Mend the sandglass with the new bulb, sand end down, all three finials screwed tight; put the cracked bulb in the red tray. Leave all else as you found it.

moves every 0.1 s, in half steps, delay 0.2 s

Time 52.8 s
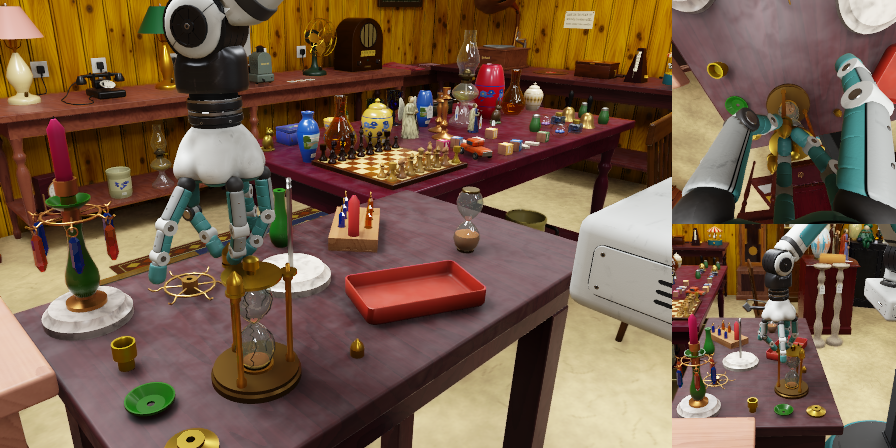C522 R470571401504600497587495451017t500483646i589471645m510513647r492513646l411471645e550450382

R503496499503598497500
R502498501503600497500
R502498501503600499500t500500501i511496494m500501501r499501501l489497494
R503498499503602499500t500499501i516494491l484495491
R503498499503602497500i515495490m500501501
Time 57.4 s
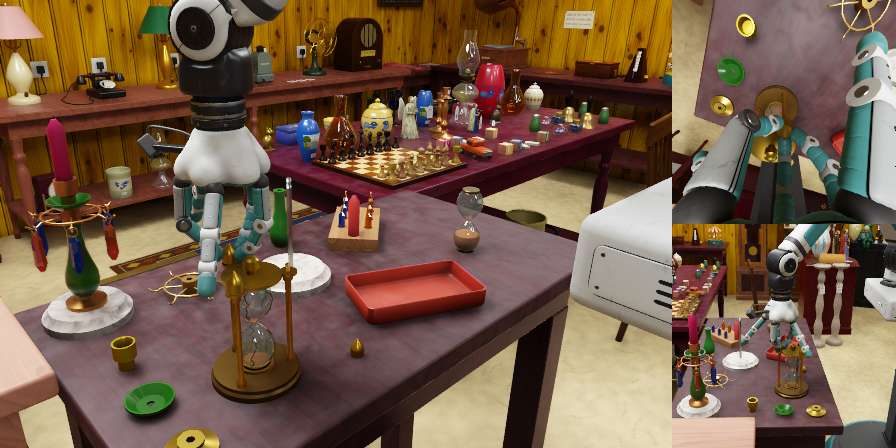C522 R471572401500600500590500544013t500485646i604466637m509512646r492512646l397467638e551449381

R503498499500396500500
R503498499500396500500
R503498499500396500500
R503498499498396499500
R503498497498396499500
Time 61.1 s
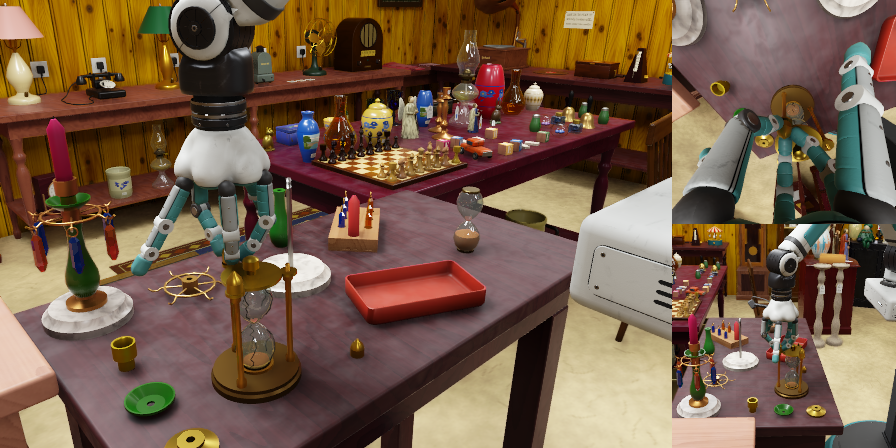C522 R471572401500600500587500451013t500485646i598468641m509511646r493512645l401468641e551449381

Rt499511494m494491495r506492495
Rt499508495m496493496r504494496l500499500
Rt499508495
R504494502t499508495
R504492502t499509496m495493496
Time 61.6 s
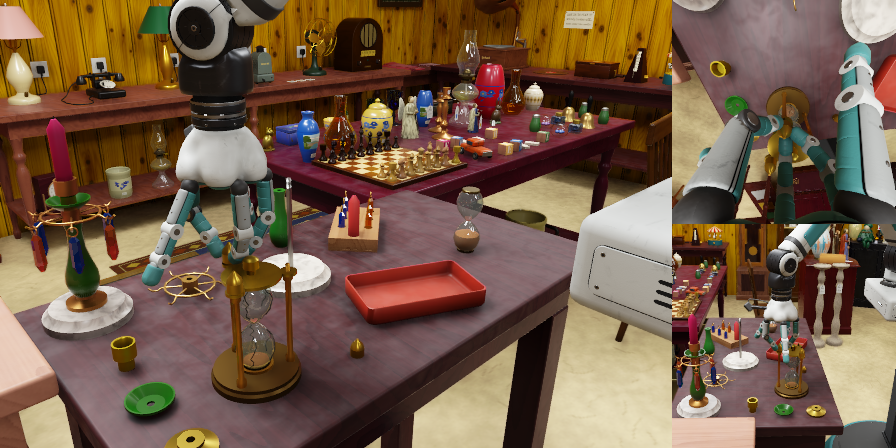C522 R471572401500600500592500460014t500485646i598468641m510511646r494512645l401468641e551449381

hold
R503496499
hold
hold
R503480499
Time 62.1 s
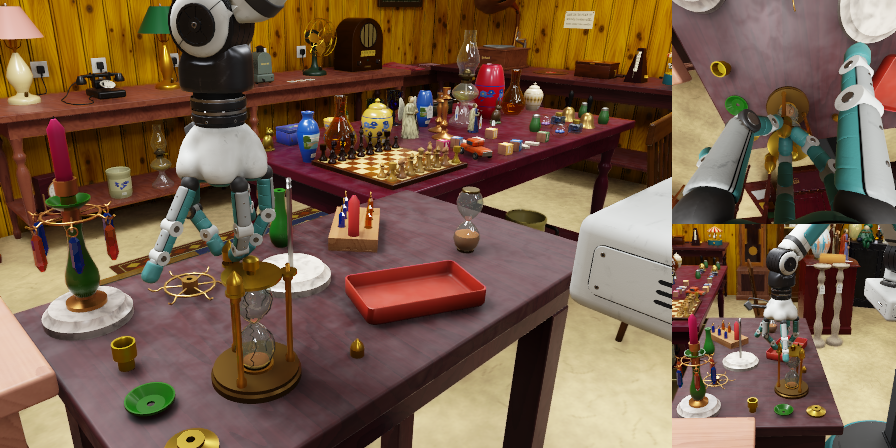C522 R471571401500600500592500460014t500485646i598468641m510511647r494512645l401467640e551449381

R503460499500504500500t499509495r503494497
R503436499500526500500
R504416502500552500500
R504402502500570500500t500510494r504493496
R504396502500580500500t500511493m494492494r504492495
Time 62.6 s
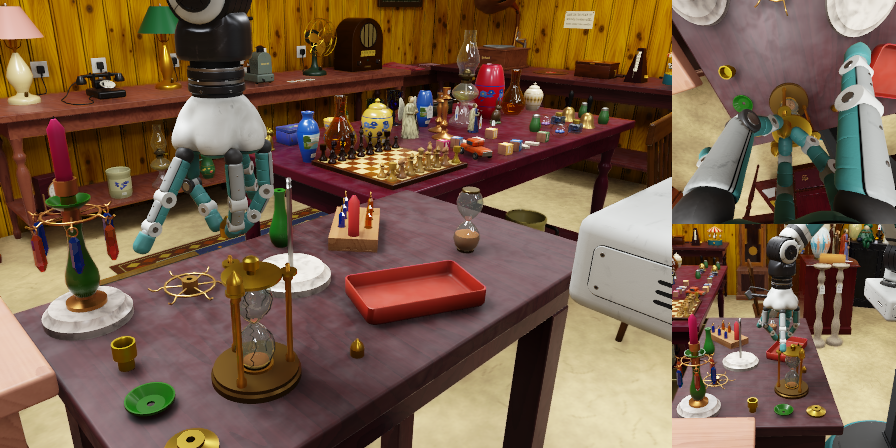C522 R471558401500600500582500442014t500485646i598468641m509512647r493512646l401467640e557444379

R503394503500582500500t500512493m493491494r505491495
R502396505500584500500t500513492m493490493r505490494
R503396508500584500500m493490494
R504398511500584500500t500513493
R504406515500580500500
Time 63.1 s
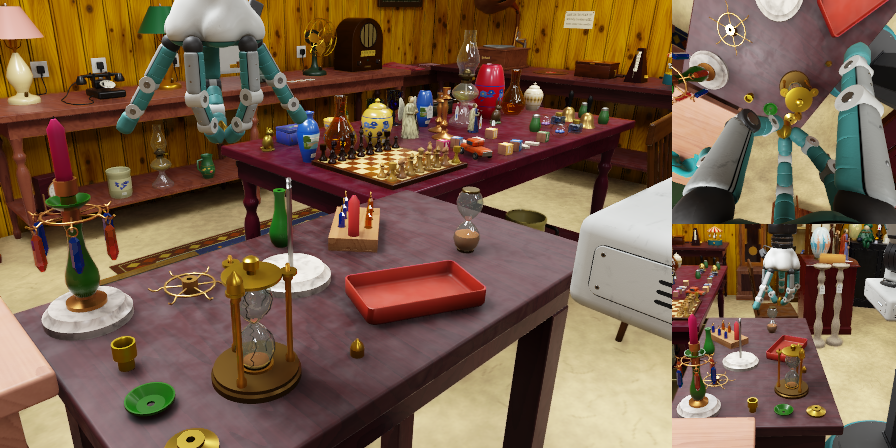C522 R471530402500600500517500401013t500485646i598468641m509512646r493512645l401467640e566438377

R504418520498572499500
R504446524498558499500
R504478529500544500500
R504516530500548500500
R505548533500558500500
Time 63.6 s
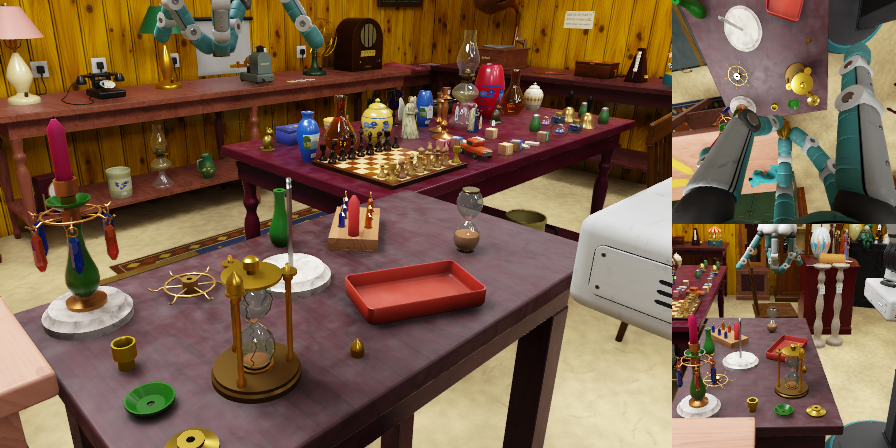C522 R471512408500600500456500410013t500485646i598468641m509512647r493512645l401467640e568437378

R505574533500572500500
R505590531500584500500
R505596527500588500500
R504596524502586501500
R504598520502586501500
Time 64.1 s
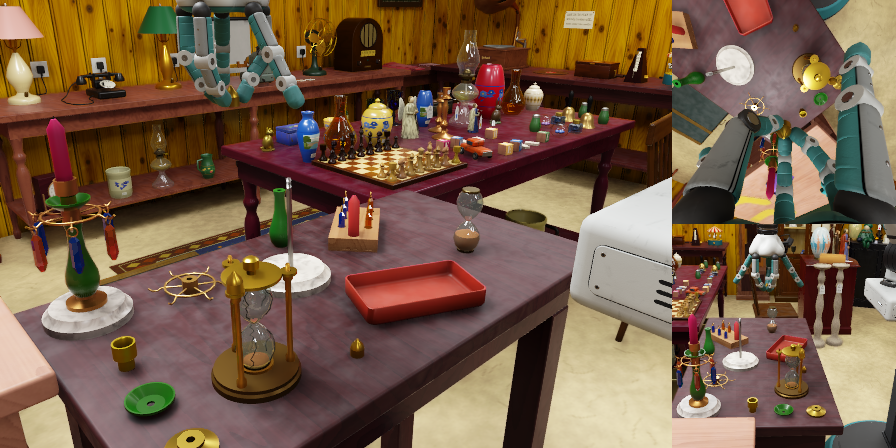C522 R471533417500600500408500460013t500485646i598468641m509512647r493512645l401467640e563441383

R503598517500586500500
R504598515499586502500
R504598515501586503500
R505598513502586501500
R503598512500586500500
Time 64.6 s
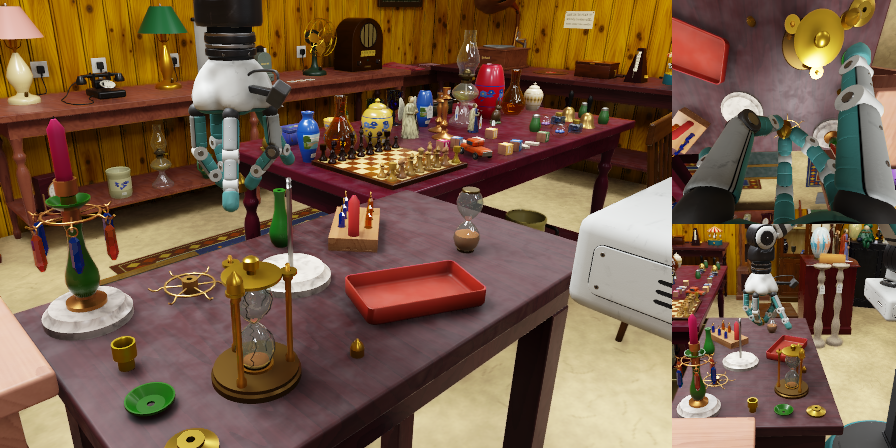C522 R472561422500600500409500541013t500485646i598468641m509512647r493512645l401467640e554449388

R504598511499584502500
R503598508501584503500
R504598506502584501500
R503596503500582500500
R503586503499572502500
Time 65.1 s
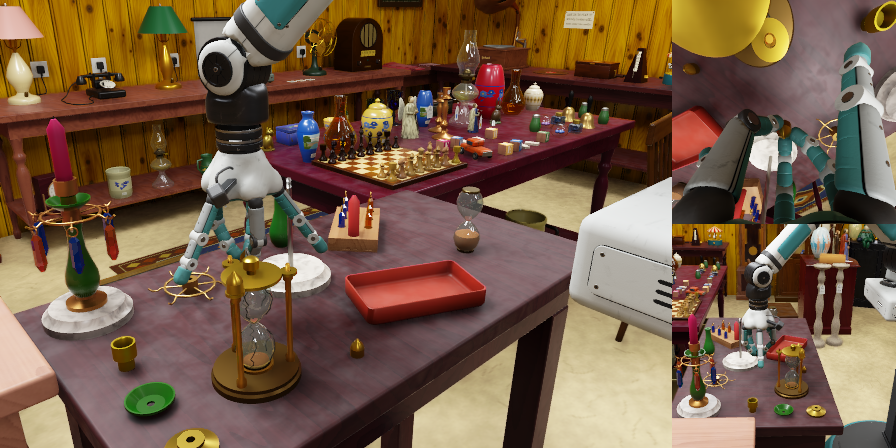C522 R472590425500600500467500594013t500485646i598468641m509512647r493512645l401467640e544461394

R504570502501558503500
R503548499502532501500
R503528499500510500500
R503512499t500511494m495492495r505493496
Rt500509495m496493496r504494497
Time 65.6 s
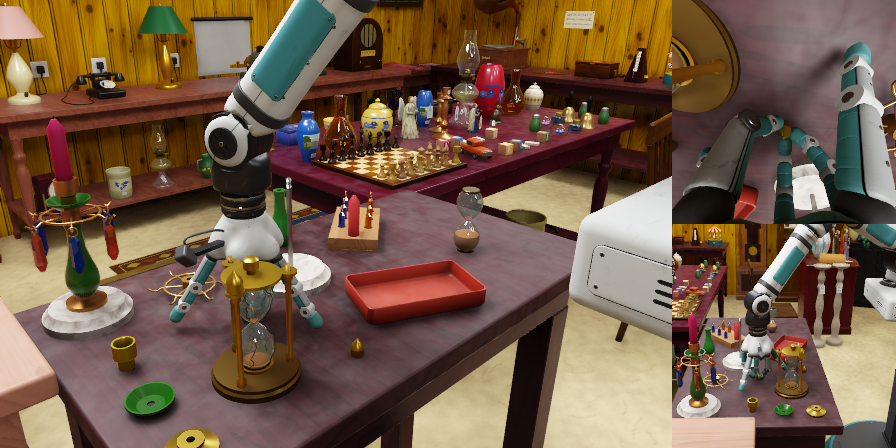C522 R472607425501600500510500600013t500485646i598468641m509512646r493512645l401467640e537472397

Rt500510494m495492495r504493496
Rt500512493m494491494r505492495
R502498501500500500500t500513492m493490494r506491494
hold
hold
hold
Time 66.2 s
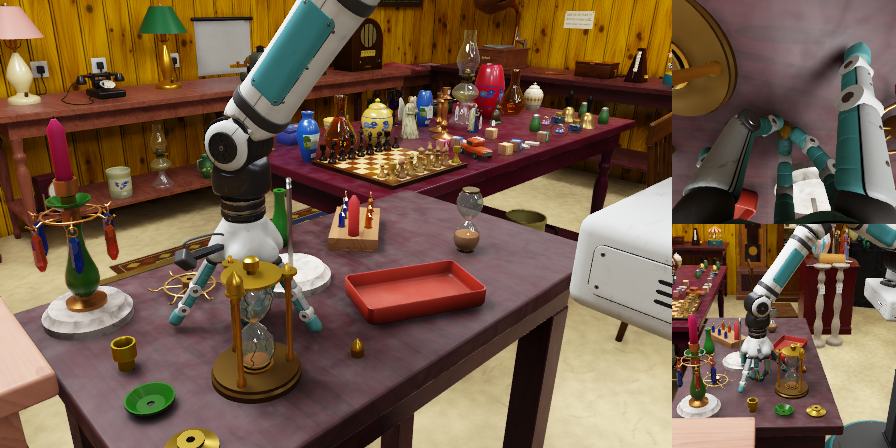C522 R471607425500600500510500600013t500485646i598468641m509511646r493512645l401467640e537472397

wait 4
Rt500512493m494491494r505491495
Rt500506497m497495497r502496498
Rt500499500i501500500m499500500r501500500
Rm500501500r500501500
Rm501501500r500501500
Rt500500499r499501500
Rt500499500i499500501m501501500r499501500
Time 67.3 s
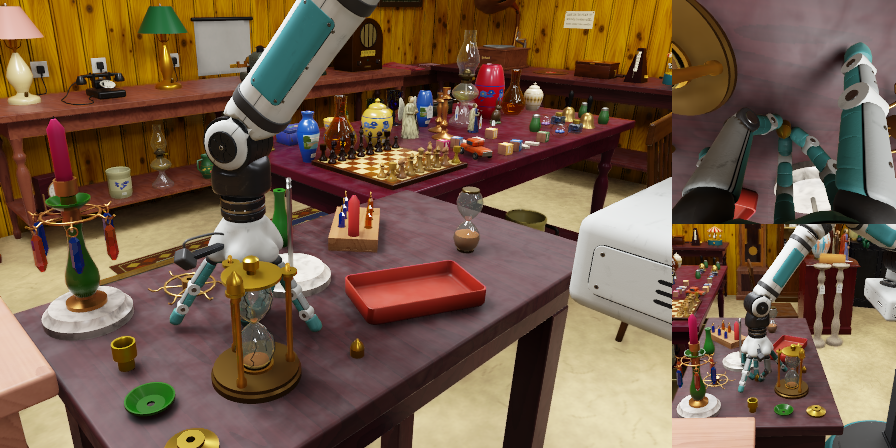C522 R471607425500600500510500600016t500483646i598468641m510513647r492513646l401467640e537472397

Rt500494500i501500500m503505500r496505500l498500499
Rt500493500i508498494m504506500r495505500l494498495
Rt500495501i510497492m503505500l495499496
Rt500499501i508497494r497502501l490497492
Ri506498495
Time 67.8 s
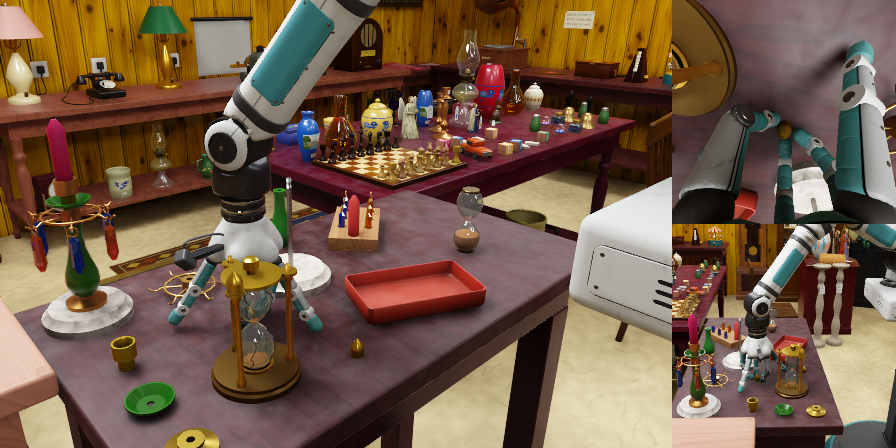C522 R472608425500600500510500600029t500477646i602467639m513518647r488518646l399467639e537472397

hold
Ri505498495
Ri506498494l496499496
hold
R503484499l497499497
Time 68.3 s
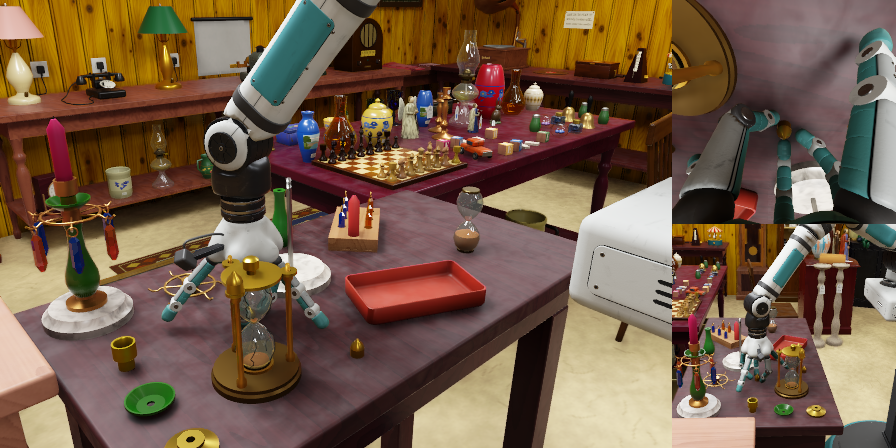C522 R472608425500600500510500600030t500477647i610464632m514519647r487519647l390464632e537472397

R504466500
R505440498l497499498
R503418497l496499496
R502404496500504500500l498499498
R503400493500510500500
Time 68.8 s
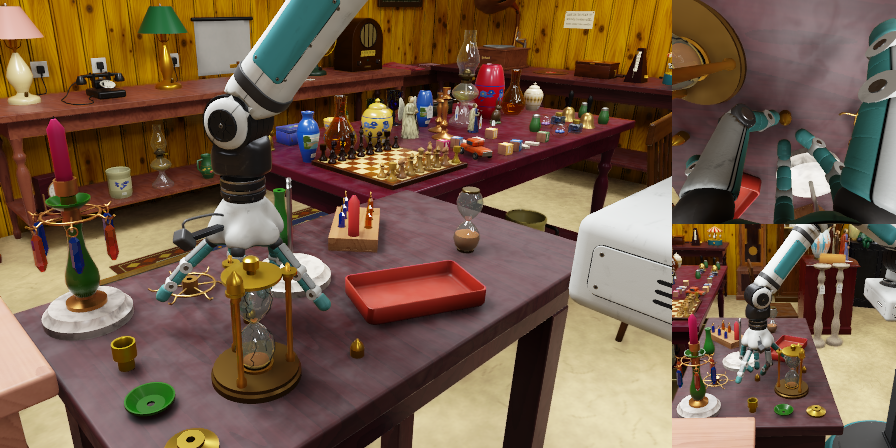C522 R472596425500600500510500600030t500477647i612463629m514519647r487519647l389464631e542464395

R503398488502528501500
R503398484503548499500
R504400478501558498500
R505402471503560499500
R508410460503558499500
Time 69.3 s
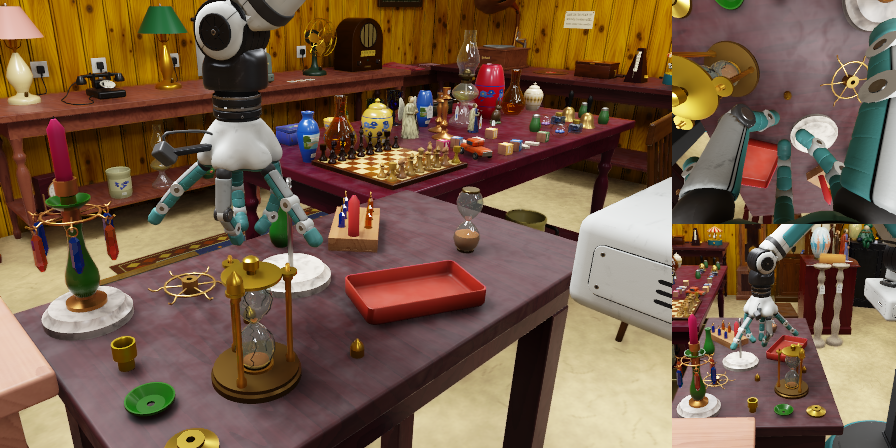C522 R472568421500600501541499591030t500477647i613463629m514519647r487519647l387463629e552450388

R507420446502554501500
R508440435502550501500
R508462425503544499500
R509492418503542499500
R509518414504544502500
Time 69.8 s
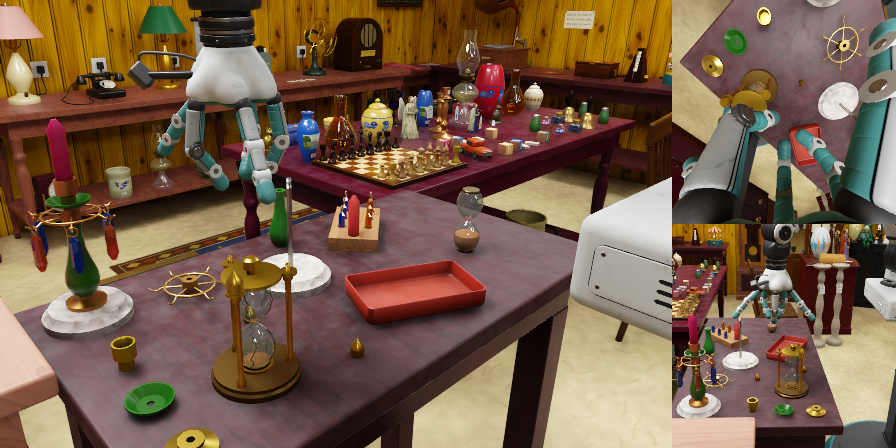C522 R474550405502600504580496560030t500477647i613463629m514519647r487519647l387463629e561441379

R510538416503546503500
R508554425503546503500
R507558446503542503500
R504550467501534503500
R505532485499522502500
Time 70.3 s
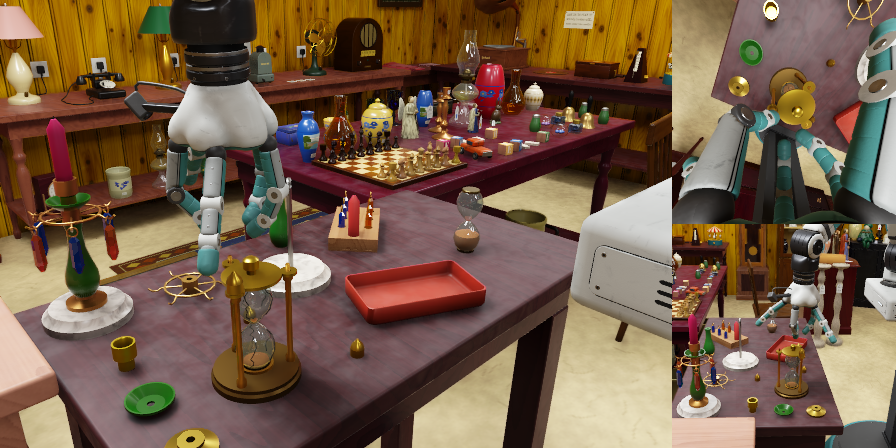C522 R475561385502600507598497522030t500477647i613463629m514519647r487519647l387463629e559442371

R504512495
R503500499500502500500
hold
hold
R502508501
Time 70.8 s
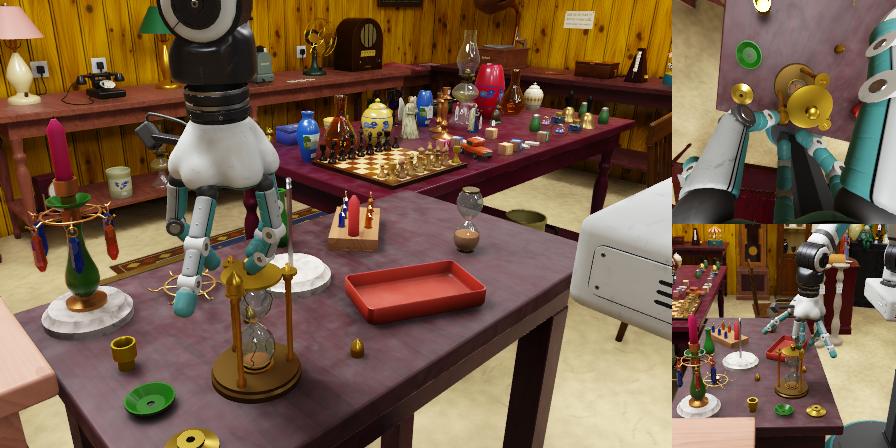C522 R475565383502600507599497512030t500477647i613463629m514519647r487519647l387463629e557443371

R501524503
R501530503
R502526501
R503516499
hold
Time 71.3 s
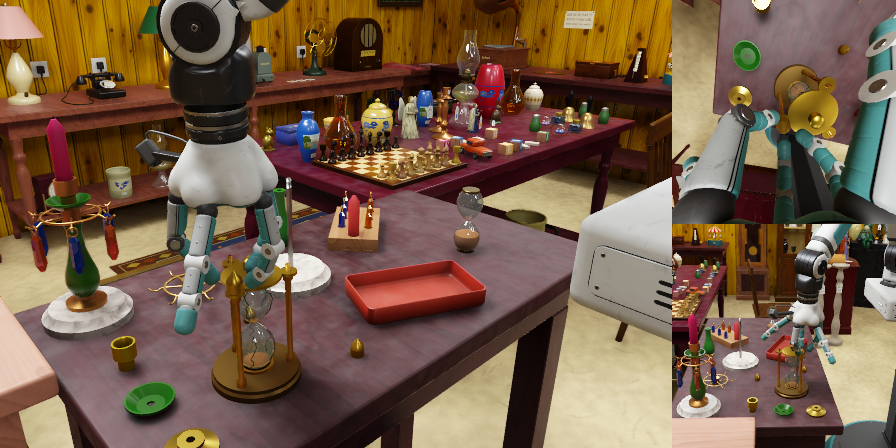C522 R475571383502600507599497512030t500477647i613463629m514519647r487519647l387463629e554445371

hold
Rt500501500m499499500
Rt500505500m497496500r502497500
Rt500508500m495494500r504494500
Rt500508500m494492500r506491500
R503498499500498500500t500506500m496495500r503495500
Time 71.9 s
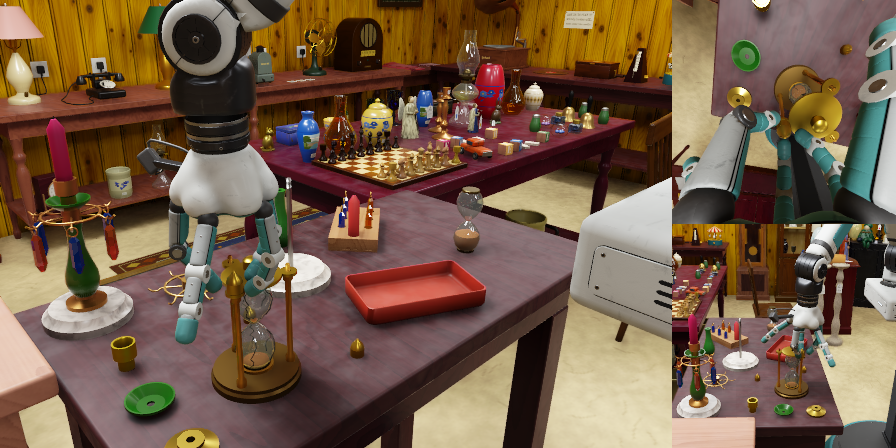C522 R475572383502600507599497512023t500482647i613463629m512516647r488517647l387463629e553446371

Rt500501499m496495499r503495499
R503498499500496500500t500505497i500500501m497496497r502497498
R503498499500490500500t500512494i498501502m494491494r506493495l502501502
R503498499500482500500t500517490i495502505m491487491r508489492l505502505
R503498499500470500500t500518489i494502505m491486490r509488491l507503506
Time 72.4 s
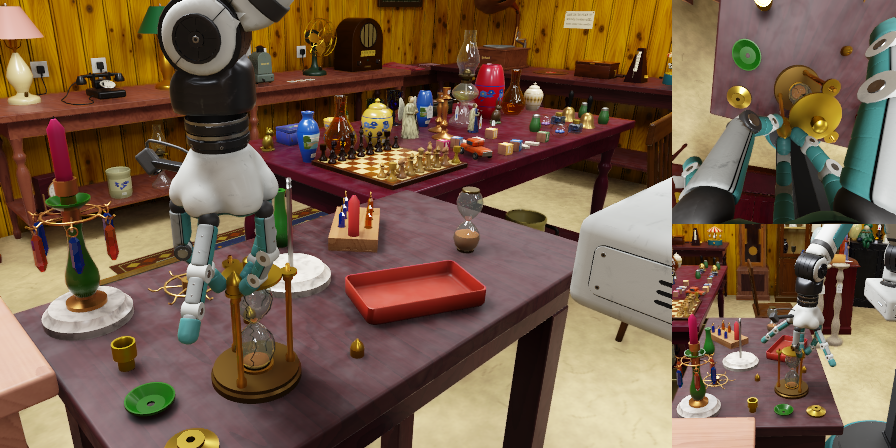C522 R475572383502600507599497516014t500485647i613463629m509513647r491512647l388463630e553446371

R503496499499460497500i494502505l507502506
R502496501499456497500t500516490i494502505l506502505
R502496501499456497500i494502505l506502505
R503496499499462497500i494502504r509489492
R503496499499470497500i494502504
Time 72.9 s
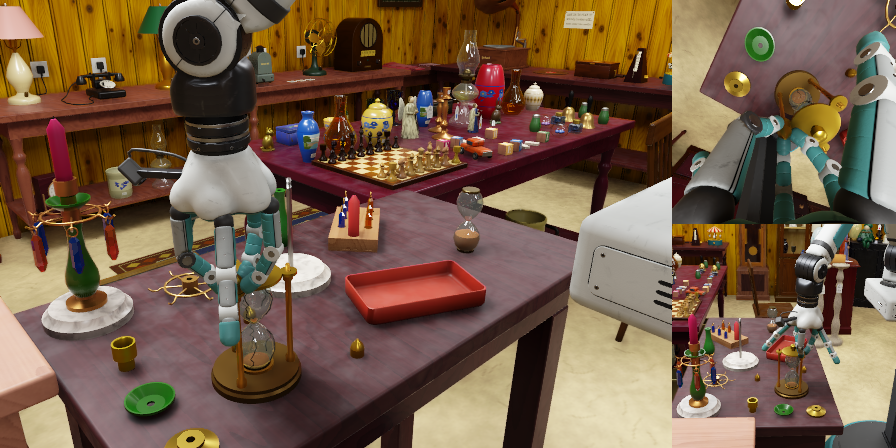C522 R475572383502600507586495550013t500486647i604466637m508512647r491511646l397466637e553446371

R503496499500484500500i493502504
Ri493502504l501500501
Ri493502504
R502496501500500500500i494502503
Rt500514492i495502503m493487492r508491493
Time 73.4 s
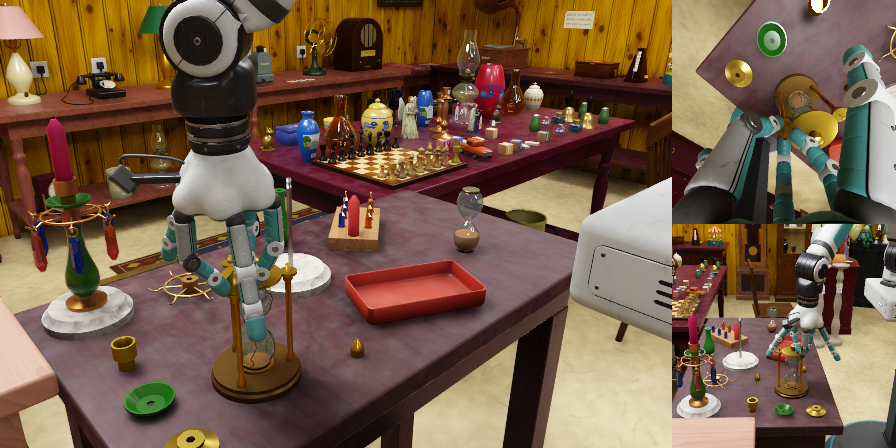C522 R475572383502600507578494562013t500486647i594469643m508513647r491511646l401468640e553446371

R503496499500496500500t500511494i496501502m495489494r507493495
R503496499498482499500
R503496499499460497500
R502496501500432496500m494489493
R503496499498408495500t500513492m493487492r508491493
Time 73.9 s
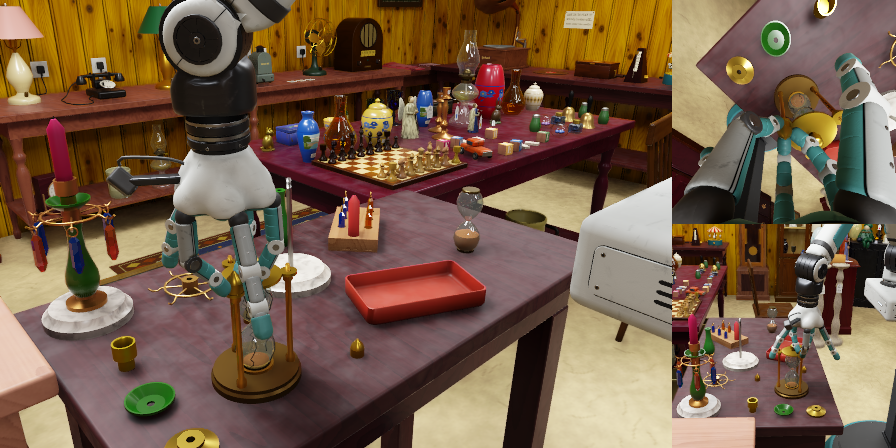C522 R475572383502600507568494573013t500486647i589471645m509513647r491512647l402468641e553446371

R503496499499398493500t500515491m492486491r509489492
R502496501499398493500t500516490m491485490r510488491
R503496499499396493500t500516491
R503496499497396492500
R503496499497396492500
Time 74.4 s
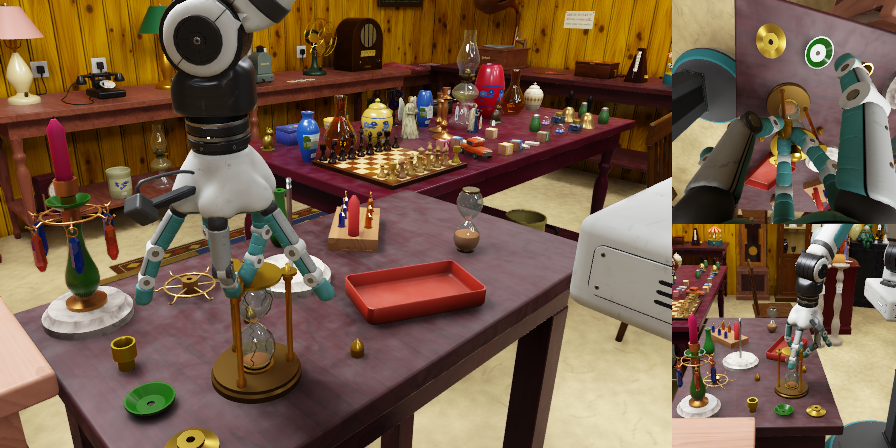C522 R475572383502600507480493598013t500486646i589471645m509513647r491512647l402468641e553446371

R503496499499396493500
R503496499499396493500
R503496499497396492500
R503496499497398492500
R503496499499398493500
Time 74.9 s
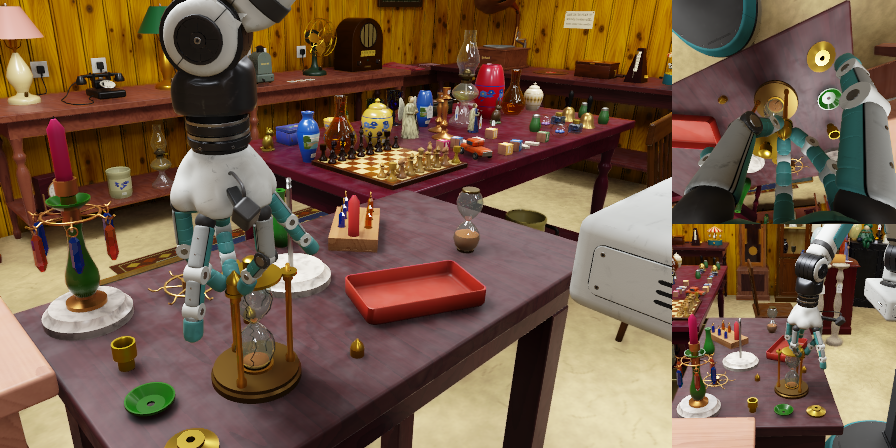C522 R475572383502600507407499537013t500486647i589471645m508512647r491512647l402468641e553446371

R503496499499396493500
R503496497499396493500
R503496499499396493500
R504496500499396493500t500517490m493486492r510490492
R504496500499396493500
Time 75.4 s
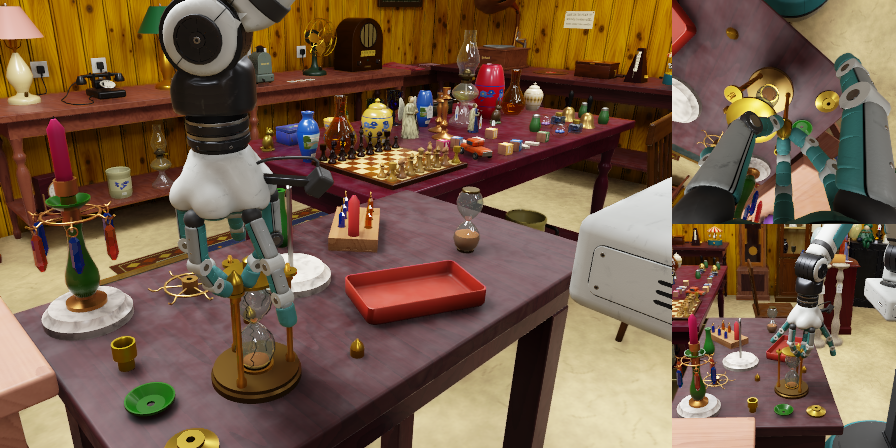C522 R475572383501600507418505442013t500485647i589471645m508512646r491511646l402468641e553446371

R504496500499396493500
R503496499499396493500
R503496499499396493500
R504496500499396493500
R504496500499398493500
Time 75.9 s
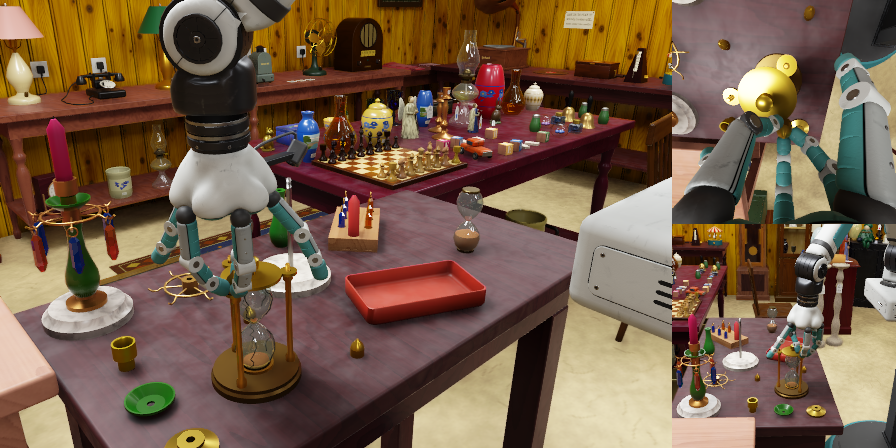C522 R475572383501600507504507400013t500485647i589471645m509512647r492511646l402468641e553446371

R504496500499398493500
R504496500499396493500
R504496500499396493500
R503496499498410495500
R503496499500426496500
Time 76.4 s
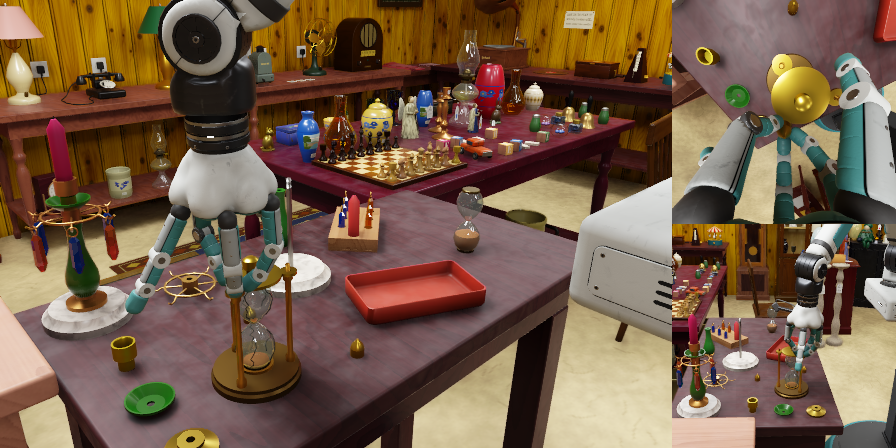C522 R475572383502600507586502449013t500486647i589471645m509512647r492511646l402468641e553446371

R504496502501454498500
hold
hold
Rt500515491m493488492r507492494
Rt500506497m497495497r503496498l499500500
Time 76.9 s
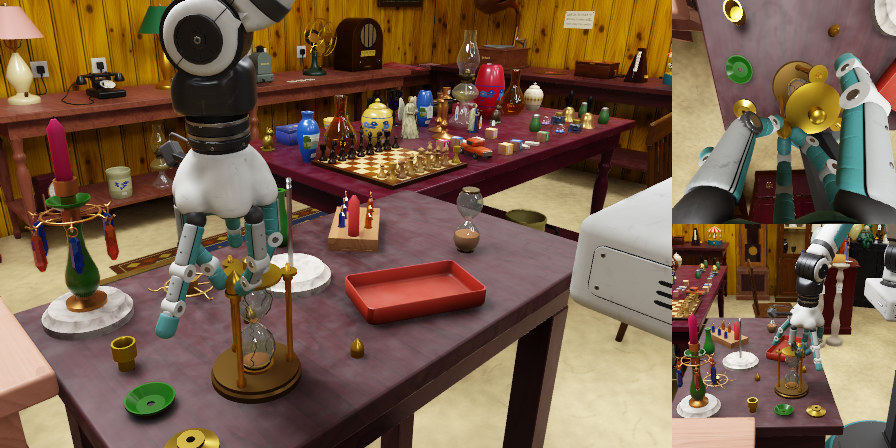C522 R475572383501600507599500483013t500486647i589471645m509512647r492511646l402468641e554445371

R503496499500502500500t500499500m501500500r500501500
R503496499500504500500
R502492501499516502500m501500500r500501500
R502490501501532503500t500500499m500501499l501500501
R504492500500560504500t500498499m501502499r499501499
R503496499501588507500t500497500m502503500r498502499l501500501
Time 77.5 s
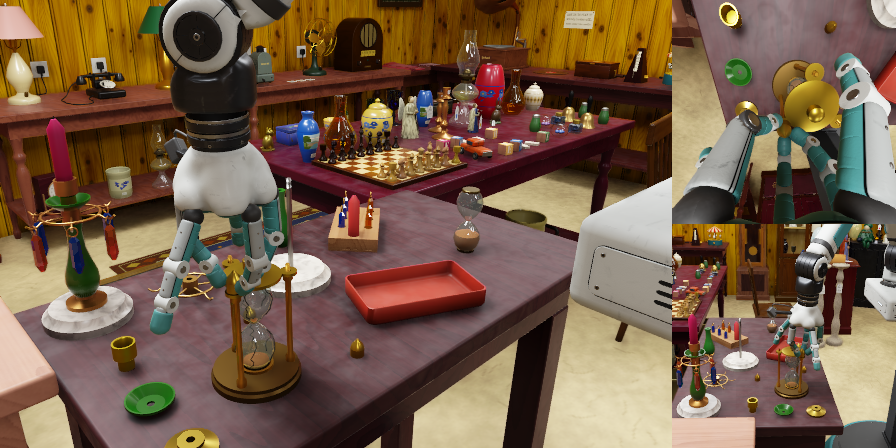C522 R475571383502600507595501470017t500484648i589471645m510513647r491514647l401468641e554445371

R503498499501600507500
R503498499501602507500t500499500i512496494m501501500r499501500l493498495
R504498500501602507500i513496492l491497493
R504498500501602507500i513496492l493498494
R503498499501602507500i507498495m499500500l491497492
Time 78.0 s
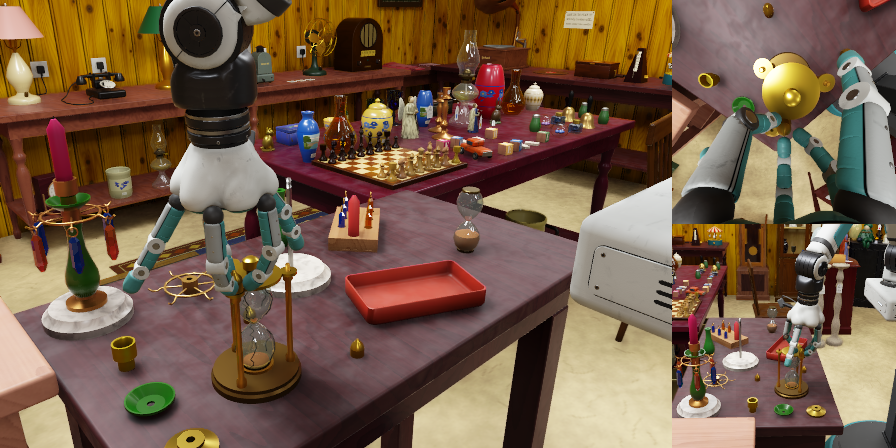C522 R475571383501600507534506406022t500481647i599468641m512515647r489515646l398467638e554445371

R502498501501602507500i513496489l491497492
R502498501501602507500
R503498499499602506500i508497493l494498495
R503498499499602506500l495499495
R504498502501602507500i503499497
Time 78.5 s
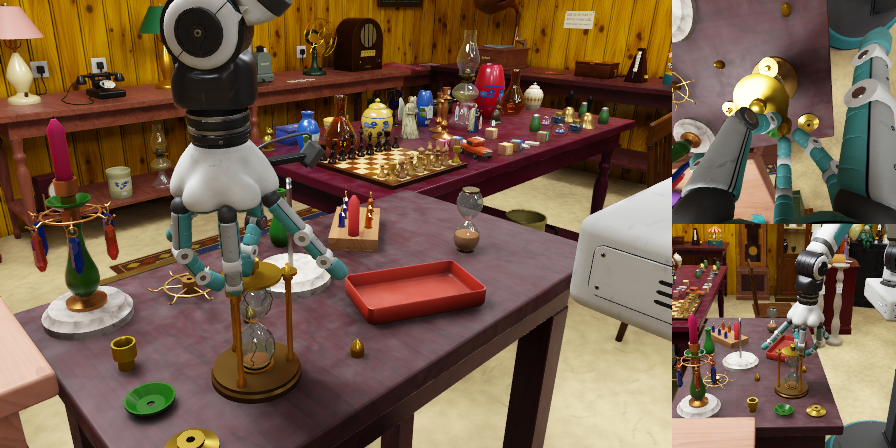C522 R475571383501600506441506419021t500481647i610464632m511516647r489515646l391465633e554445371

R504496502502600505500
R503496499502600505500l496499496
R503498499501602507500l496498496
R503498499501602507500
R503498499501602507500i503499497
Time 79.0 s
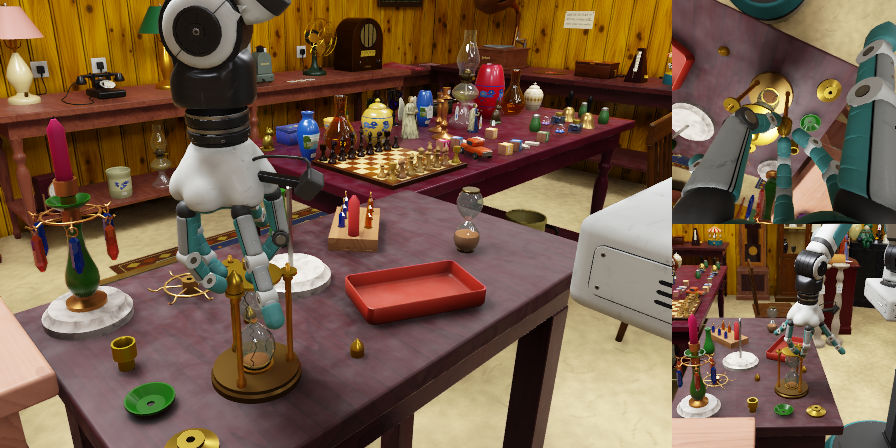C522 R475571383501600506400501503021t500481647i611464631m511516647r489515646l391465632e554445371

R503498499501602507500l496499496
R504498502501602507500
R504498502499602506500
R503498499499602506500
R503498499501602507500
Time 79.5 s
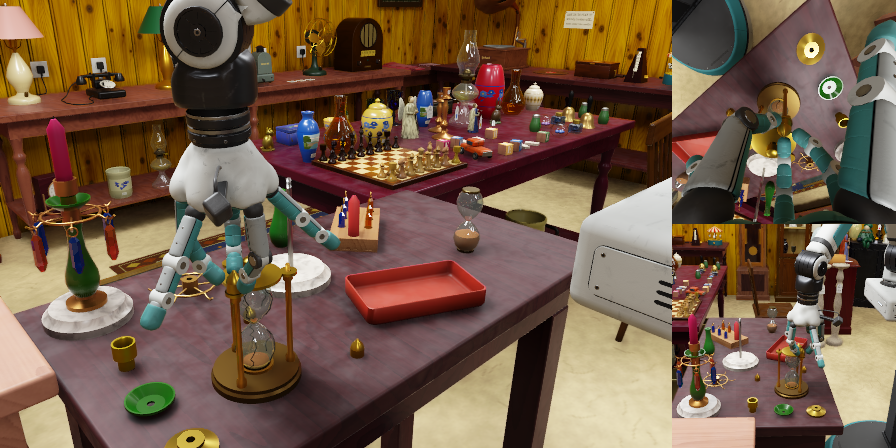C522 R475571383501600506447496585021t500481647i612464630m511516647r489515646l389464631e554445372

R503496499502602505500
R503496499502602505500
R502498501501602507500
R504498502501602507500
R504498500499602506500
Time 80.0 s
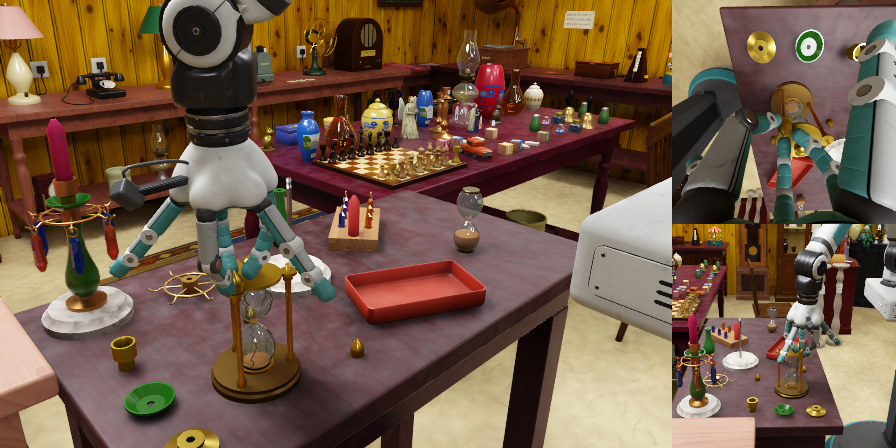C522 R475571383501600506541494591021t500481647i612464630m511516647r489515646l389464631e554445372

R503498499499602506500
R502498501502602505500
R503500499503584503500
R503504499501554503500
R503504499499528502500
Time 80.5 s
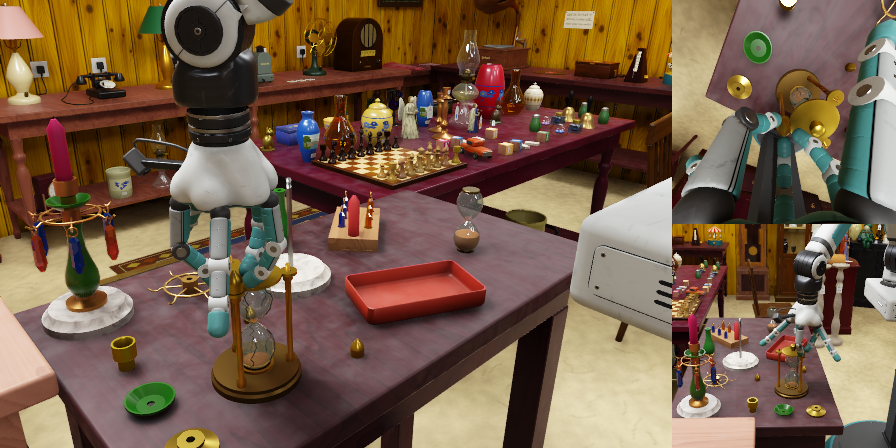C522 R475571383501600505598497522021t500481647i612464630m511516647r489515646l389464631e554445372

R504500502499512502500
hold
R503498499
hold
hold
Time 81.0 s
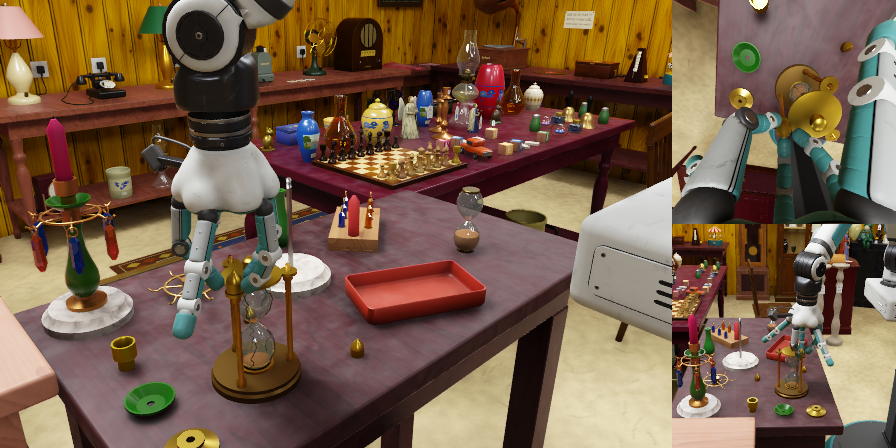C522 R475572383501600505600499508021t500481647i612464630m511516647r489515646l389464631e554445372

R503496499500498500500t500503500i501500499m499498500r500499501l498499498
Rt500506500m497495500r502497501
R502498501500498500500
Rt500502500m497495500r503495500
R504498500500498500500t500504498m498496498r502497499
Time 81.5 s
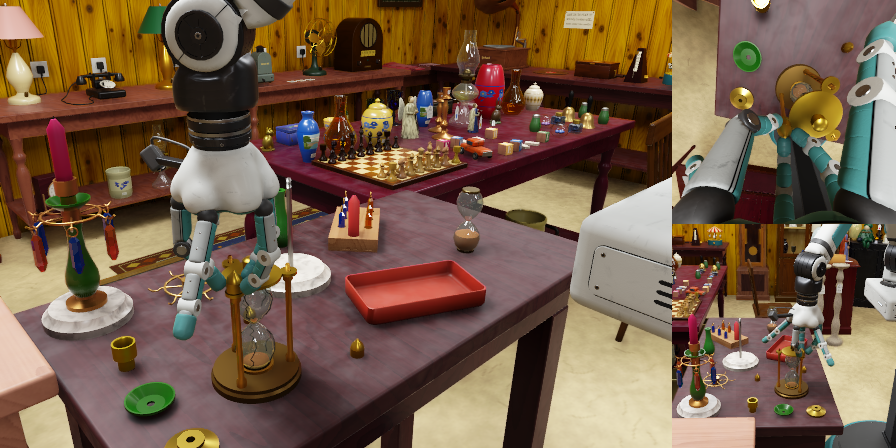C522 R475572383501600505599498510016t500485648i611464631m509513648r490513647l389464631e554445372

R504498500500494500500t500510495i499500500m495493495r505494496l501500500
R503500499500472500500t500515491i496501503m493490492r507492493l504501503
R502498501501448498500t500512493i494502505m495492494r505494495l506502505
R502498501500422496500t500512493i495502504m495491494r505493495l505502504
R504498500498404495500t500513492i497501502m494489493r507491494l503501503
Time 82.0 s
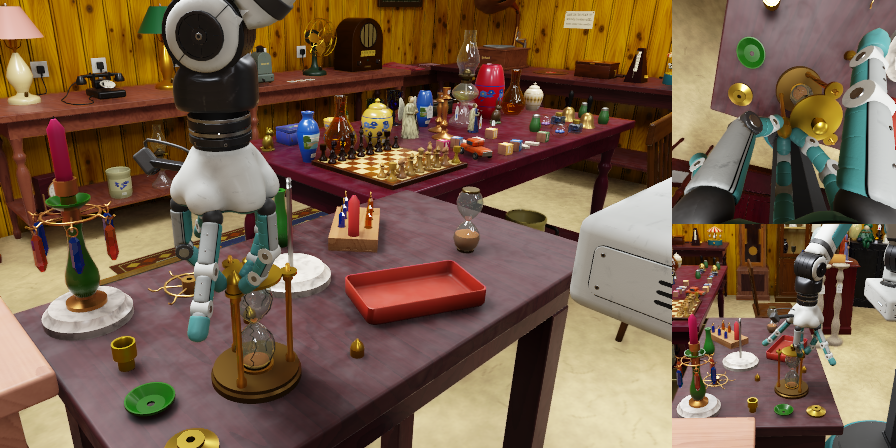C522 R475572383501600505595497531014t500486647i604466637m508513647r491512647l395466636e554445372

R504496500498398495500t500514491i498500501m493488492r508490493l502501501
R502496501500396496500l501500500
R502496501500396496500i502499499m493488493l502501501
R503496499498396495500t500514492l505502503
R502496501498396495500l506502504
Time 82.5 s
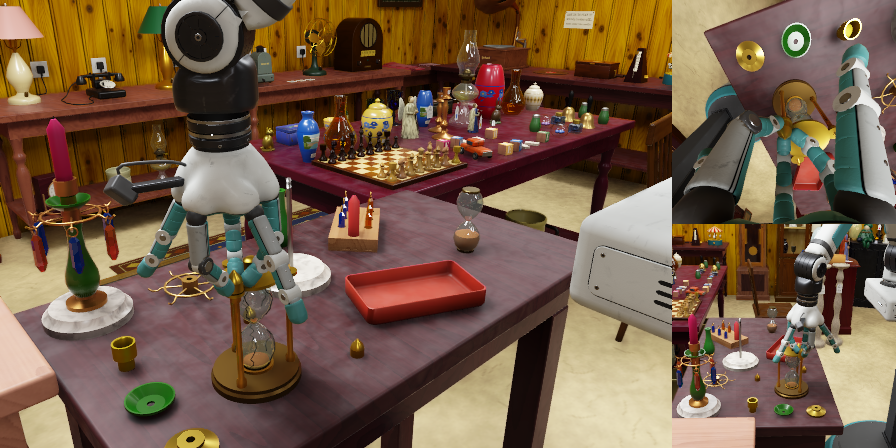C522 R475572383501600505529494596013t500486646i597468642m508513646r491512646l401468640e554445372

R502496501498396495500
R503496499500396496500
R503496499500398496500
R503496499498398495500
R503496499498396495500
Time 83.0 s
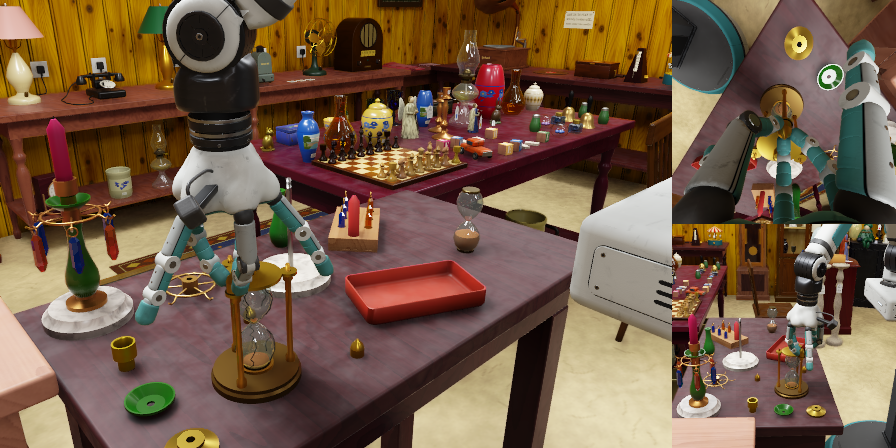C522 R475572383501600505436496577013t500486646i600467640m508513647r491512646l406470644e554445372

R503496499500396496500
R503496499501396494500
R503498499499396493500
R503498499498396495500
R503496499500396496500
